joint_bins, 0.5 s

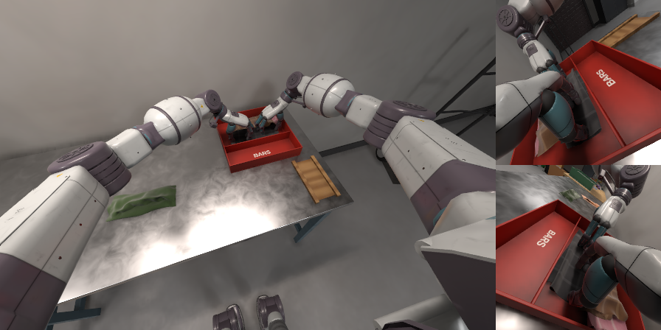R joints 83 38 -75 52 115 -73 -90, 804 -297 28, -1 4 -100, -3 100 4, 59, tips 22 17 152, 30 94 155, 6 98 154. L joints 83 12 -79 59 -82 55 125, 781 -140 29, 0 -5 -100, -2 100 -5, 56, tips 21 -18 153, 30 -93 155, 6 -94 155. Torso joints 512. Base. Head -14 54. Camera 162 -18 673, 56 -14 -81, -25 -97 0

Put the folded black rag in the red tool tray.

128 128 128 127 128 128 128 61 129 149 126 128 116 126 128 121 127 128 128 128 128 128 128 128 129 129 126 129 128 128 128 128 128 128 128 128 128 128 128 128
